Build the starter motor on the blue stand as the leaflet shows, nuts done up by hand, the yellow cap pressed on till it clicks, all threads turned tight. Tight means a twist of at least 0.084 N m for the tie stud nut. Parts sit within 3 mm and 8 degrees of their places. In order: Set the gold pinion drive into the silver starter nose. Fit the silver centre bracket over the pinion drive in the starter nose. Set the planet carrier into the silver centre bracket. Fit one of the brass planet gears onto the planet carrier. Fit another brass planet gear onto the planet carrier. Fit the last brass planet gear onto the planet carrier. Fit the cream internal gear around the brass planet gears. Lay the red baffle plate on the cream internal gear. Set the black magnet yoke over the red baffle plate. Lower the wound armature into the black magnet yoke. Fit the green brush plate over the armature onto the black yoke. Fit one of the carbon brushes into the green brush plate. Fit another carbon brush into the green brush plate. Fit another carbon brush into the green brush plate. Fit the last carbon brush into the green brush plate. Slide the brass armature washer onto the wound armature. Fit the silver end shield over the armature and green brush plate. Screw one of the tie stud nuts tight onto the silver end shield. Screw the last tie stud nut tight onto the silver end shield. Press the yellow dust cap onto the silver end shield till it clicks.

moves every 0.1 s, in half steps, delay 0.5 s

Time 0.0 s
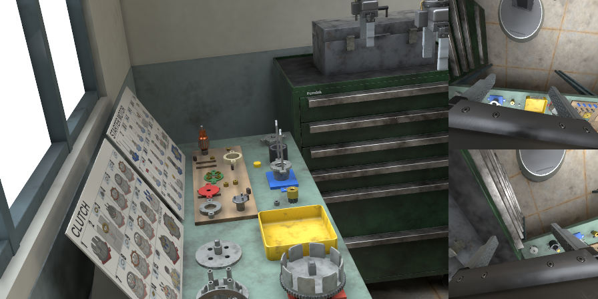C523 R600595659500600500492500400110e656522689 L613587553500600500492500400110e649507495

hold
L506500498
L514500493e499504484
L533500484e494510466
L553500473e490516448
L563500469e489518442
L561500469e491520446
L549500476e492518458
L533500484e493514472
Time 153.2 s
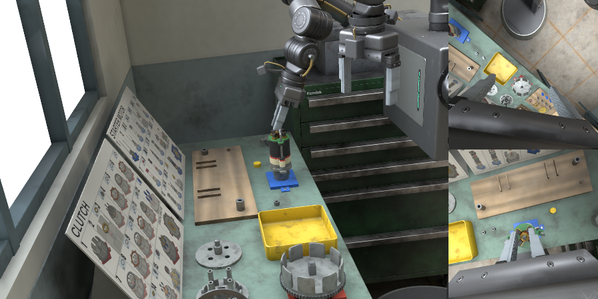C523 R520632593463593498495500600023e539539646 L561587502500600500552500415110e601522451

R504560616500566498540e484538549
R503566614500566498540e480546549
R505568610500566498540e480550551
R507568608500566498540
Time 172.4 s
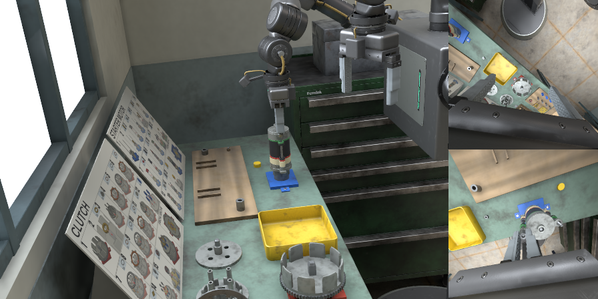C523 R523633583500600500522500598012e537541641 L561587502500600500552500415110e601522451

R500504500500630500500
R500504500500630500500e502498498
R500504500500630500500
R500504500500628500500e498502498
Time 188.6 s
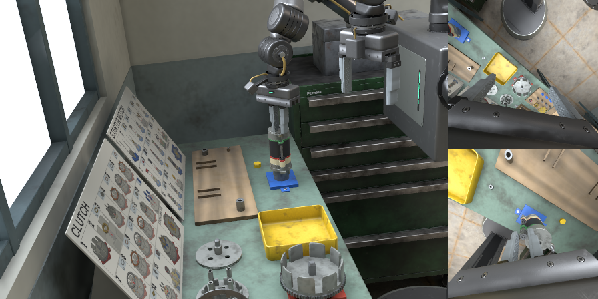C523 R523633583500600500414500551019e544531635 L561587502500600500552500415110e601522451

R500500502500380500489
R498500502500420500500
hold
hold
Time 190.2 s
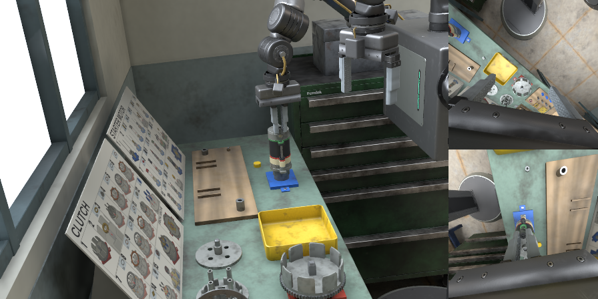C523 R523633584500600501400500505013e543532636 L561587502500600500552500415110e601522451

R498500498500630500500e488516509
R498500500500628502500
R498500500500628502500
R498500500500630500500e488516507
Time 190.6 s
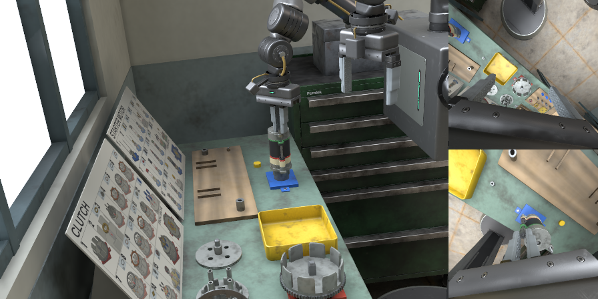C523 R523633584500600500439500579013e540536638 L561587502500600500552500415110e601522451

R498500500500628500500
R498500500500628500500
R498500502500628500500
R498500502500628500500e490514504
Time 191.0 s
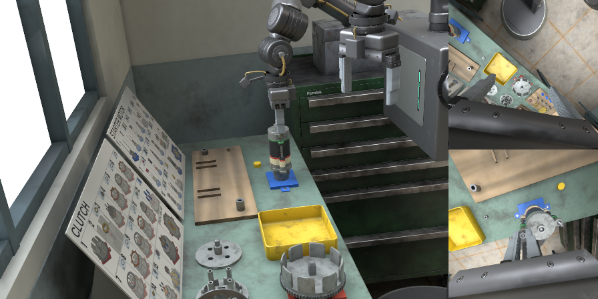C523 R523633583500600500522500598013e538540640 L561587502500600500552500415110e601522451

R498500502500628500500
R498500502500628500500
R500500502500630500500e492516504
R500500502500630500500
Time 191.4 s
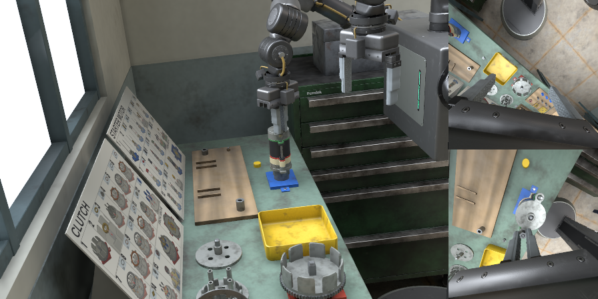C523 R523633583500600500589500546012e535543641 L561587502500600500552500415110e601522451

R500500502500620500500e498506500
R500500502500580500500
R500500502500534500500
hold
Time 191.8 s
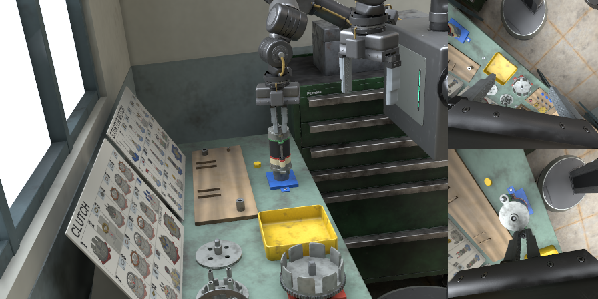C523 R523633583500600500592500462012e533546642 L561587502500600500552500415110e601522451

hold
R500500500500500500510
R500500500500500500507
hold
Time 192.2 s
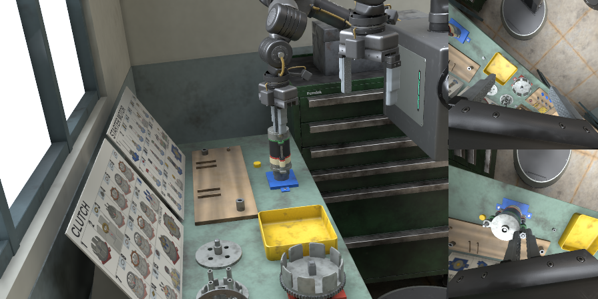C523 R523633583500600500548500412012e533547642 L561587502500600500552500415110e601522451

hold
R500500500500492500500
R500500500500452500500e506488498
R500500500500406500500
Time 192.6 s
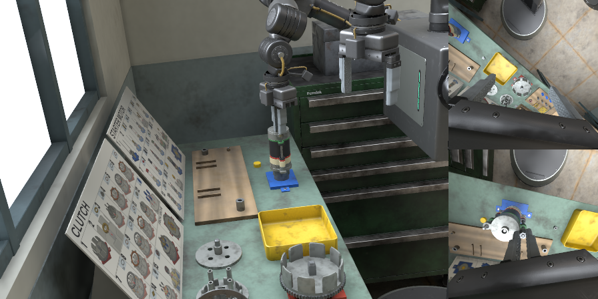C523 R523633583500600500547500412012e533547642 L561587502500600500552500415110e601522451

R502498500500380500500
R502498500500374500500e512482495
R500500500500372500500
R500500500500372500500
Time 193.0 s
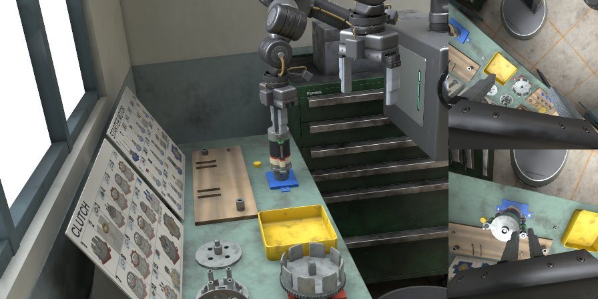C523 R523633583500600500548500412019e533547642 L561587502500600500552500415110e601522451

R500500500500372500500e512482493
R500500500500372500500
R500498502500372500500
R502498502500372500500e512480493
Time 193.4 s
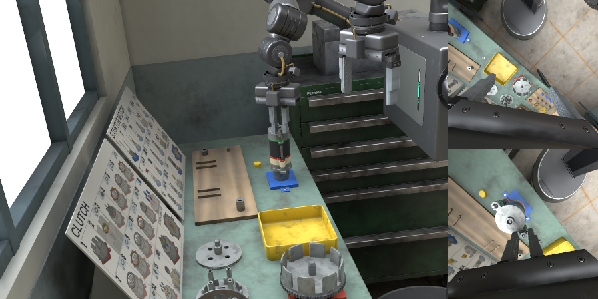C523 R523633583500600500597500477019e535543641 L561587502500600500552500415110e601522451

R500500500500372500500
R500500500500370502500
R500500500500372500500e514482491
R500498500498372500500
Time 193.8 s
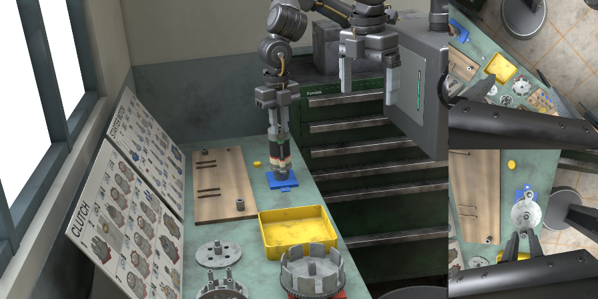C523 R523633583500600500580500559019e538540640 L561587502500600500552500415110e601522451

R500500500500372500500
R500500500500372500500e515482489
R500500500500372500500
R500498500498372500500
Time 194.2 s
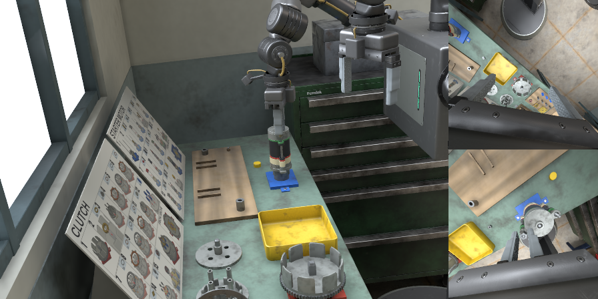C523 R523633583500600500506500600019e540536638 L561587502500600500552500415110e601522451

R500498500500372500500e515482489
R500500500500372500500
R500500500500370500500
R500500500500370500500e515484489
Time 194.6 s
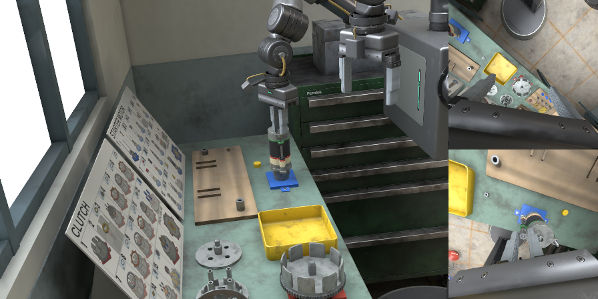C523 R523633583500600500427500569019e543533636 L561587502500600500552500415110e601522451

R500500500500372500500e506494496
R502500500500380500489
R500500502500422500500
R500500502500464500500
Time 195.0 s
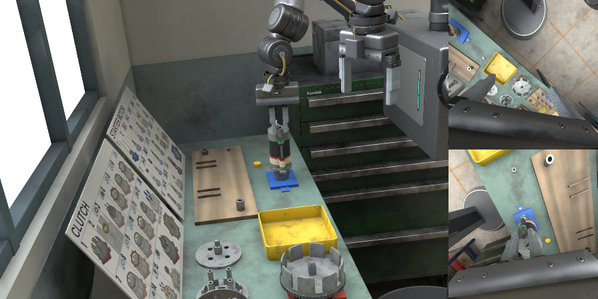C523 R523633583500600500401500489019e545530634 L561587502500600500552500415110e601522451

hold
R498500500500508500500
R498500500500550500495
R498500500500594500500
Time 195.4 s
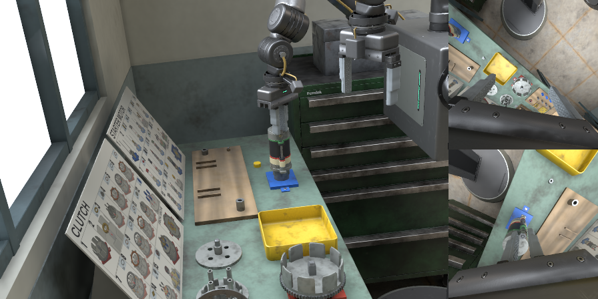C523 R523633583500600500441500419013e547529633 L561587502500600500552500415110e601522451

R498500500500622500500
R498500500500628500500e485516515
R498500500500628500500
R498500500500630500500
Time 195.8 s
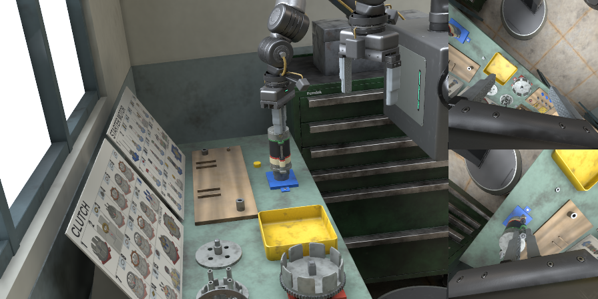C523 R523633583500600500446500416013e547529633 L561587502500600500552500415110e601522451

R498500500500630500500e486516511
R498500500500630500500
R498500500500628500500
R498500500500628500500e488516509
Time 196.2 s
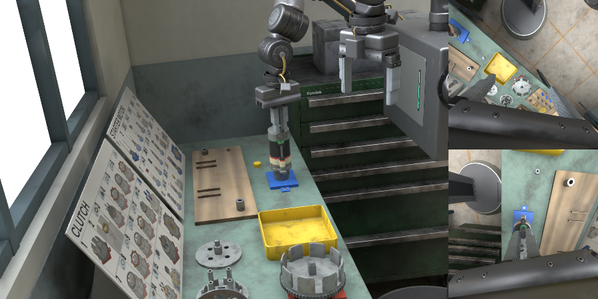C523 R523633583500600500402500483012e543533636 L561587502500600500552500415110e601522451

R498500500500630500500
R498500500500630500500
R498500500500628500500
R498500500500628500500e490514504
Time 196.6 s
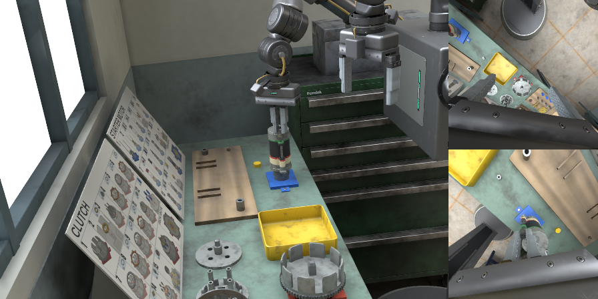C523 R523633583500600500424500564012e540536638 L561587502500600500552500415110e601522451

R498500500500630500500
R498500500502628500500
R498500500502628500500
R498500500500628500500e490514504
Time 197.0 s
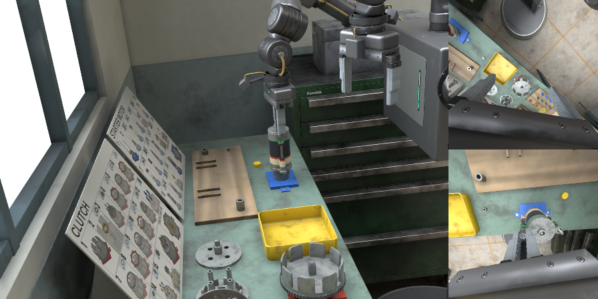C523 R523633583500600500501500600012e538540640 L561587502500600500552500415110e601522451

R498500500500628500500
R500500500500630500500
R500500500500630500500
R500500500500628500500e496508502
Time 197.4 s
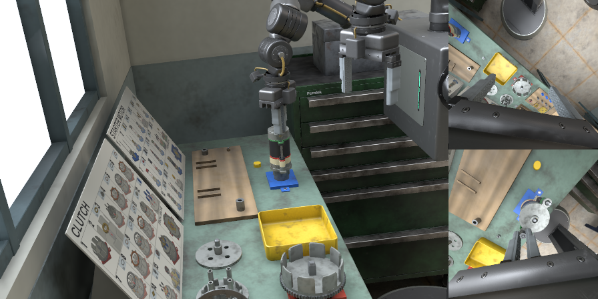C523 R523633583500600500577500564013e535543641 L561587502500600500552500415110e601522451

R498500500500628500500e506492498
R498500500500620500500
R498500500500580500500
R498500500500536500500
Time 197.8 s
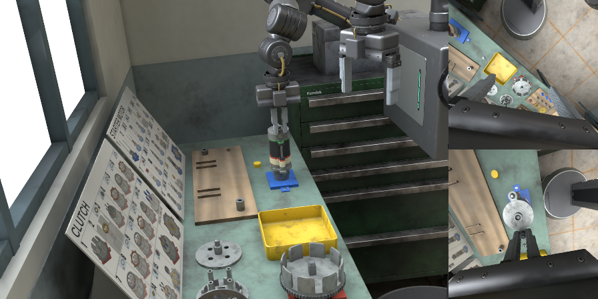C523 R523633583500600500598500482012e533547642 L561587502500600500552500415110e601522451

hold
hold
hold
R498500500500498500510
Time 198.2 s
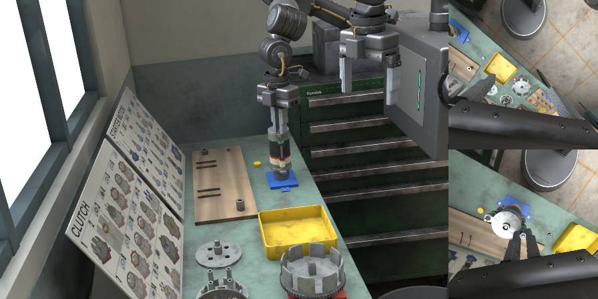C523 R523633583500600500553500415012e533547642 L561587502500600500552500415110e601522451

R498500500500498500507
hold
hold
hold
R502500500
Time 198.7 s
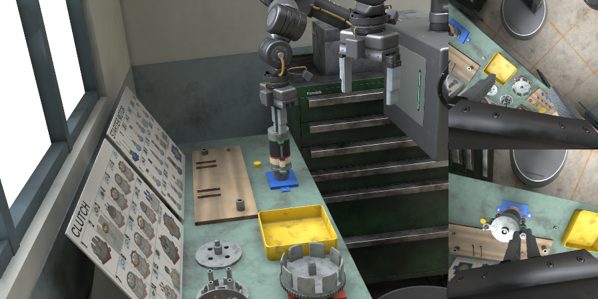C523 R523633583500600500547500412012e533547642 L561587502500600500552500415110e601522451

R502500500500474500500
R502500500500428500500e508484496
R500500500500390500500
R500498500500374500500
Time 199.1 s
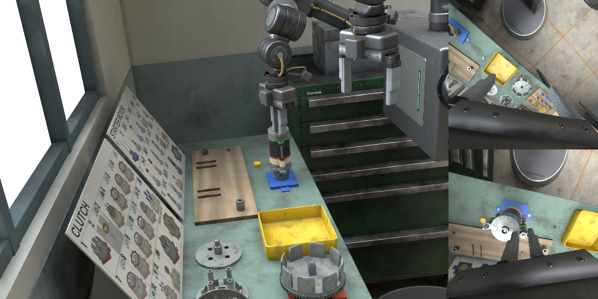C523 R523633583500600500547500412019e533547642 L561587502500600500552500415110e601522451

R502500500500370500500e512482495
R500500500500370500500
R500500500500372500500
R500500500500372500500e512482495
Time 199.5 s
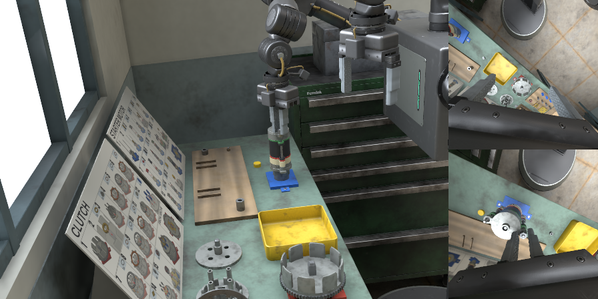C523 R523633583500600500578500437019e534545642 L561587502500600500552500415110e601522451

R500498500498372500500
R500498502500372500500
R500500502500372500500e514480491
R500500500500370502500
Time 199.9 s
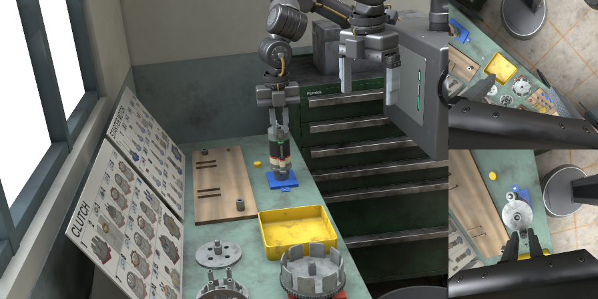C523 R523633583500600500598500520019e536542640 L561587502500600500552500415110e601522451

R500500500498372500500
R500498500500374500500e514482491
R500500500500372500500
R500500500500372500500
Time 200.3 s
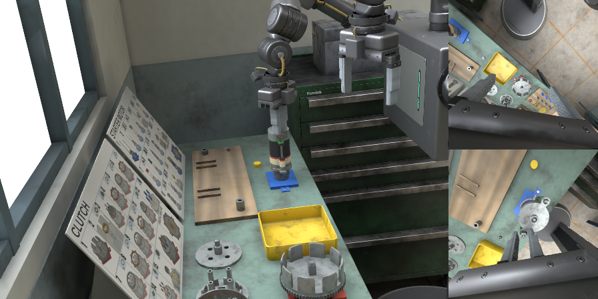C523 R523633583500600500548499588019e539538639 L561587502500600500552500415110e601522451

R500500500498372500500e516482491
R500500500500372500500
R502498500500372500500
R502498500500372500500
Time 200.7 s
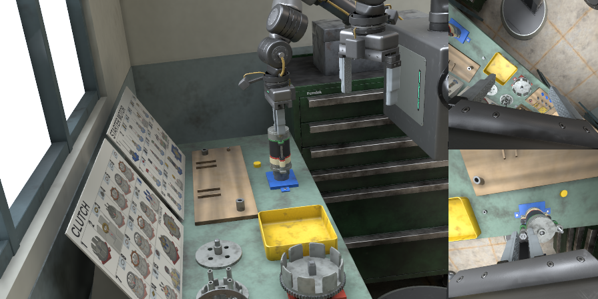C523 R523633583500600500463500593019e541535637 L561587502500600500552500415110e601522451

R500500500498372500500e517482489
R500500500498372500500e512488491
R500500502500372500500e502498498
R500500500500372500500
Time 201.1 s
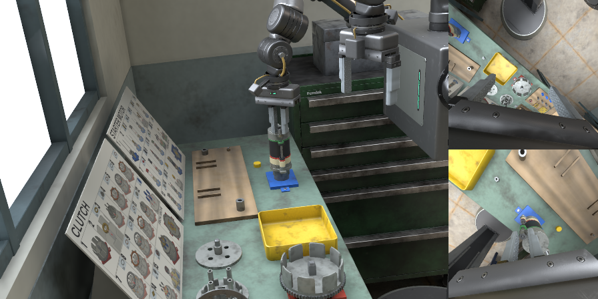C523 R523633583500600501405500532019e544531635 L561587502500600500552500415110e601522451

R498500500500398500481
R500500500500444500500
hold
hold
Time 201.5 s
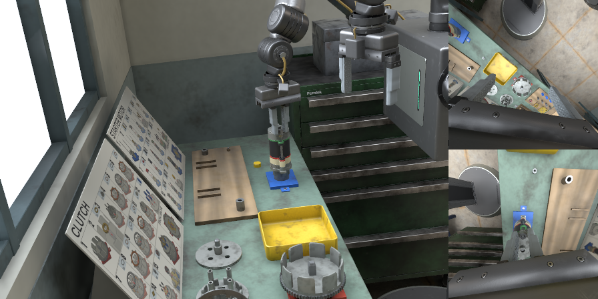C523 R523633583500600500415500448019e546529633 L561587502500600500552500415110e601522451

hold
hold
R500500500500526500500
R500500500500572500500
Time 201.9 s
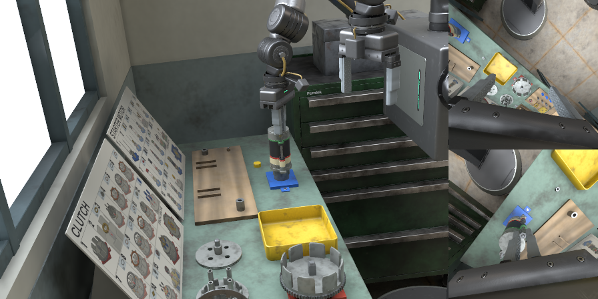C523 R523633584500600500447500415013e547529633 L561587502500600500552500415110e601522451

R500500500500610500500
R500500498500626500500e487514513
R500500498500630500500
R500500498500630500500
R500500498500628500500e487516513
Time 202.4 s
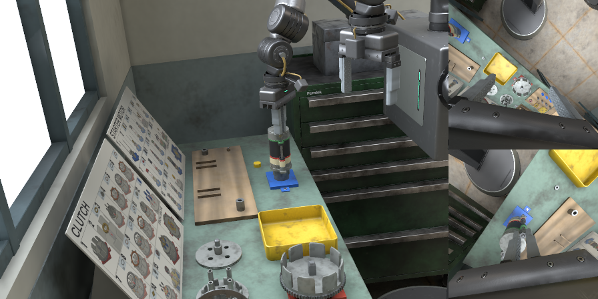C523 R523633584500600500432500427012e546529634 L561587502500600500552500415110e601522451

R498500498500628500500
R498500498500628500500
R498500498500628500500e486516509
R498500498500628500500
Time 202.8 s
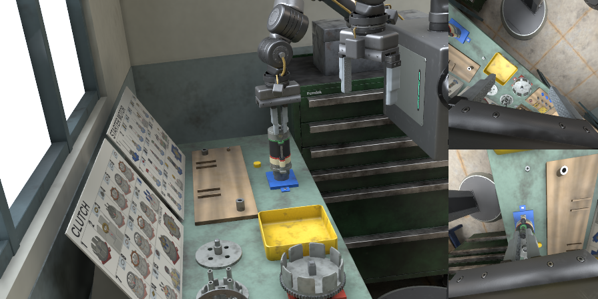C523 R523633584500600500400500505012e543533636 L561587502500600500552500415110e601522451

R498500500500628502500
R498500500500628500500e488516507
R498500500500630500500
R498500500500630500500
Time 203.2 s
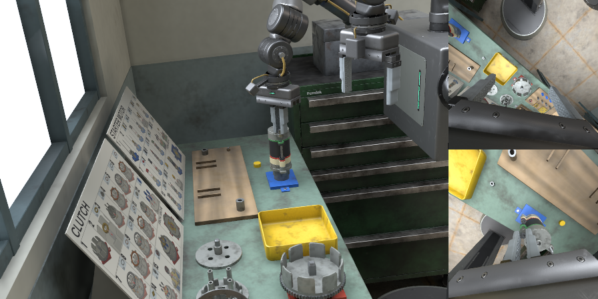C523 R523633584500600500439500579012e540536638 L561587502500600500552500415110e601522451

R498500500500630500500
R498500500500628500500e490516504
R498500500500626500500
R498500500500628500500
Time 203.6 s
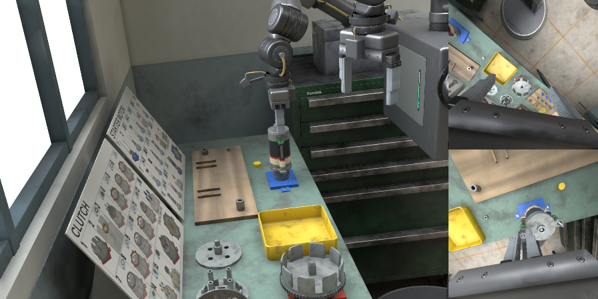C523 R523633583500600500511500599012e539538640 L561587502500600500552500415110e601522451

R498500502500630500500e490516502
R498500502500630500500
R498500502500628498500
R500500502500628498500e492516502
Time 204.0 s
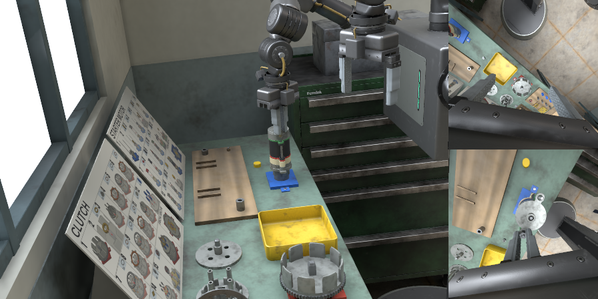C523 R523633583500600500589500546012e536543641 L561587502500600500552500415110e601522451

R500500502500630500500e498504500
R500500502500602500500e506490496
R500500500500556500500
hold
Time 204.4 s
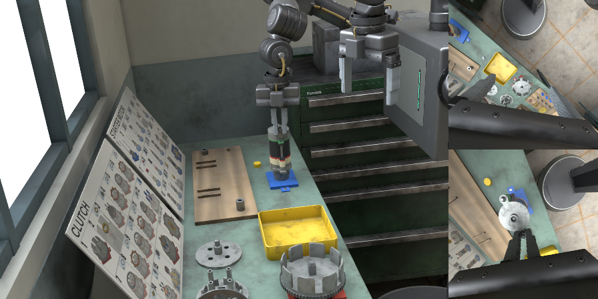C523 R523633583500600500592500462012e533546642 L561587502500600500552500415110e601522451

hold
hold
R500500500500500500510
R500500500500500500507
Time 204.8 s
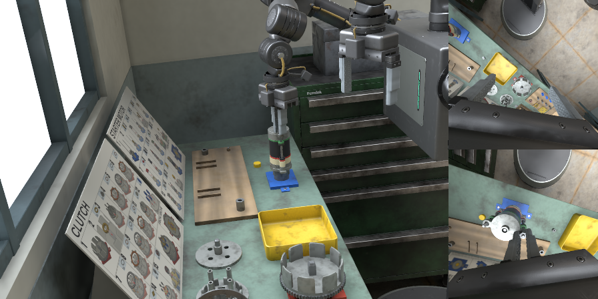C523 R523634583500600500548500412012e534546642 L561587502500600500552500415110e601522451

hold
hold
R500500502500480500500
R500500502500442500500
R500500500500412500500e510484496
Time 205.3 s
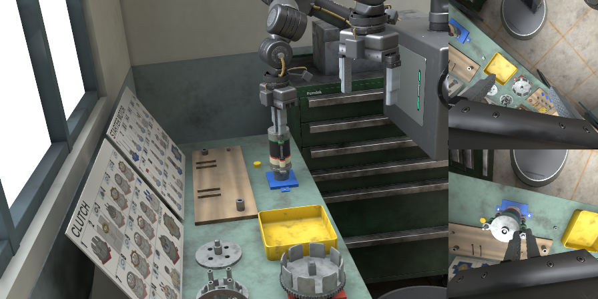C523 R523634583500600500547500412016e534546642 L561587502500600500552500415110e601522451

R500500500500400500500
R502498500500398500500
R502498500500396500500
R500500500500418500481
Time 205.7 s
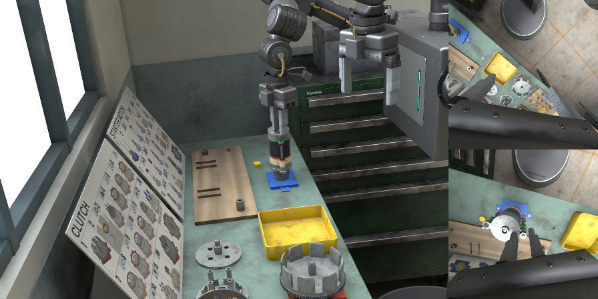C523 R523634583500600500561500420022e534546642 L561587502500600500552500415110e601522451

R500500500500456500500
hold
hold
R498500500500518500500e502496498
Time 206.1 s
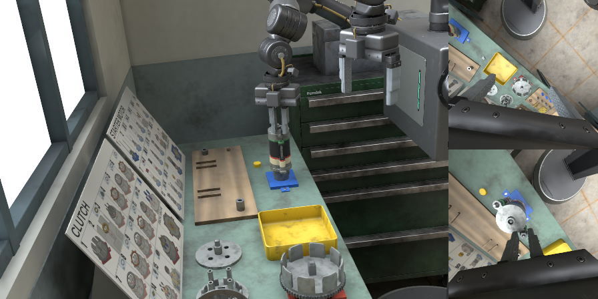C523 R523633583500600500597500477019e536543641 L561587502500600500552500415110e601522451

R498500500500546500500
R500500500500572500500
R500500500500582500500
R500500500500566500500
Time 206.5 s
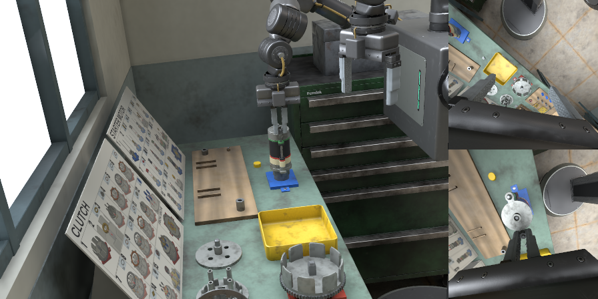C523 R523633583500600500600500497012e536542641 L561587502500600500552500415110e601522451

R500500500500538500500
hold
hold
hold
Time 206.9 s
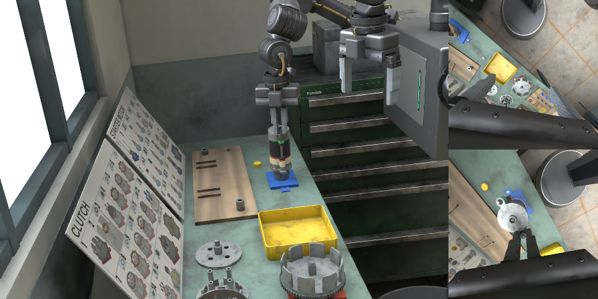C523 R523633583500600500591500458013e535543641 L561587502500600500552500415110e601522451

R500500500500500500510
R500500500500500500509
hold
hold
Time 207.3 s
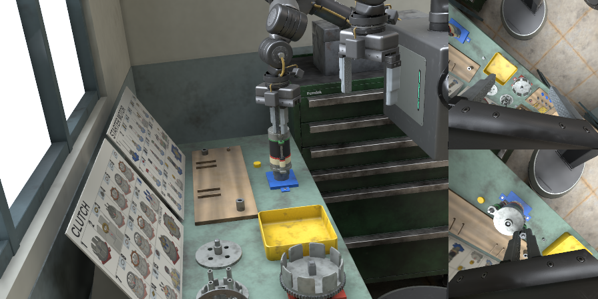C523 R523633583500600500583500444013e535544642 L561587502500600500552500415110e601522451

hold
hold
hold
hold
R500486500
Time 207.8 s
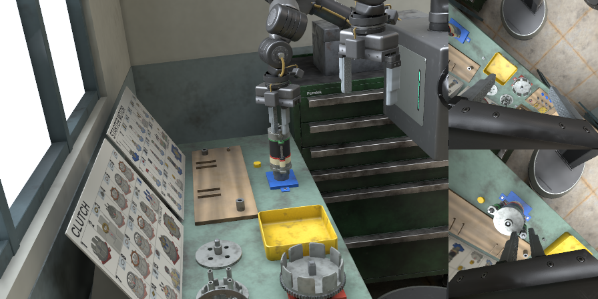C523 R523633583500600500583500444022e535544642 L561587502500600500552500415110e601522451

R500474498500498500500e514478497
R497470486500492500500
R497480470500484500500
R494504452500464500500
R489528440500446500500
R489548436500430500500
R489556436500424500500e492526426
R491560436500422502500e496526426
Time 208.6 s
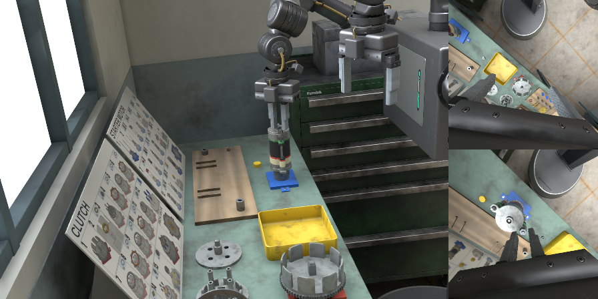C523 R523629582500600500585500447022e537541639 L561587502500600500552500415110e601522451

R491560438500422502500e499530428
R491564440498420500500e499534430
R491566442498420500500
R491566446498420500500
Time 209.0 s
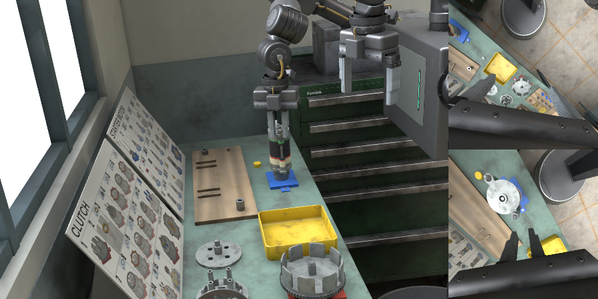C523 R521635570501600500598500483022e535545626 L561587502500600500552500415110e601522451

R492566448500424502500
R494560456500432502500e494556450
R496554464500442502500e486564467
R497538478498458500500e487548485
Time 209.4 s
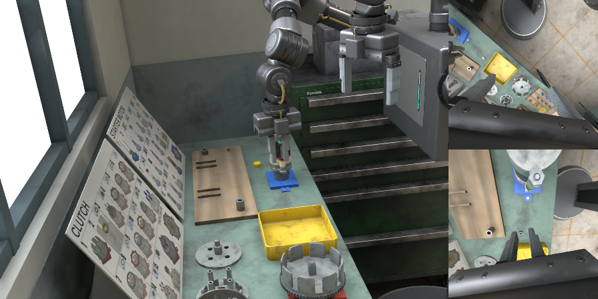C523 R519647558500600500593500536022e535551611 L561587502500600500552500415110e601522451

R497526488498472500500e494530490
R498512496e496514496
R500504500500496500500
hold
